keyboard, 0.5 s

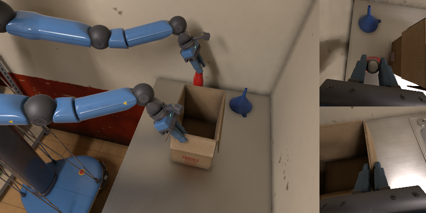R 54 741 476, 59 76 -26, -29 -10 -95, 14. L 155 727 836, 47 86 -18, -35 0 -94, 30. Camera 1865, -3 76 64, 100 4 0

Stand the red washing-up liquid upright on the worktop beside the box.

R> x4 L> f22 x10
